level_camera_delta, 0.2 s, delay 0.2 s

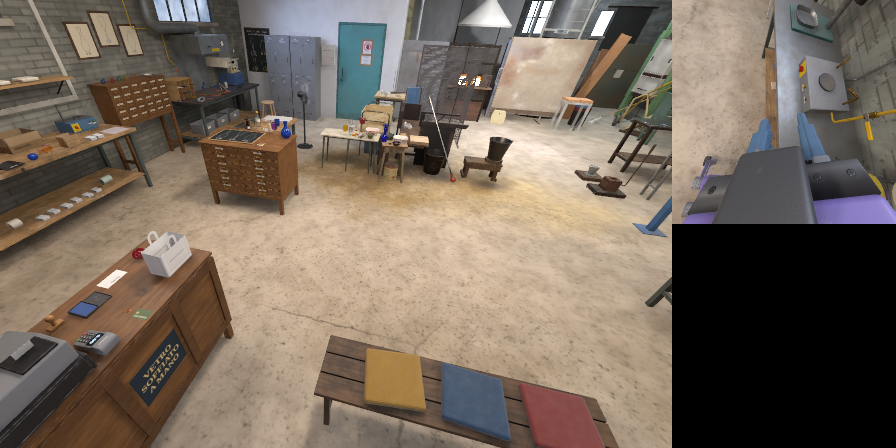R -416 694 -783, 55 71 -43, -11 -45 -89, 38. Base. Camera 2071, 2 58 81, 100 -3 0

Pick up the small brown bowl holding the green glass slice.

R500500501500500500500 B502505635
